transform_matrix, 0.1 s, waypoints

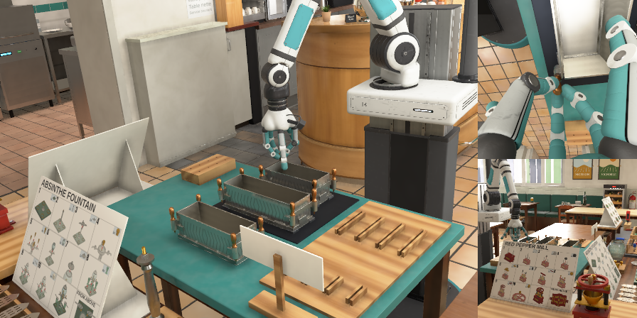R 356 -233 939, -2 -1 -100, 38 -92 0, 7, tips 0 -10 145, 90 -29 145, 7 9 146, -7 10 146, -97 -32 142. Base. Camera 1520 599 1497, -70 -61 -37, -62 78 -9
matrix: 0.924 0.383 -0.016 0.356 0.383 -0.924 -0.006 -0.233 -0.017 0.000 -1.000 0.939; gripper: 0.007; thumb: 0.000 -0.010 0.145; index: 0.090 -0.029 0.145; middle: 0.007 0.009 0.146; ring: -0.007 0.010 0.146; little: -0.097 -0.032 0.142
base: 0.000 0.000 0.000

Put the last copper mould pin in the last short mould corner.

matrix: 0.923 0.384 -0.003 0.358 0.384 -0.923 -0.012 -0.232 -0.007 0.010 -1.000 0.931; thumb: 0.000 0.013 0.128; middle: -0.008 -0.009 0.130; ring: 0.008 -0.008 0.130; little: -0.099 -0.032 0.140
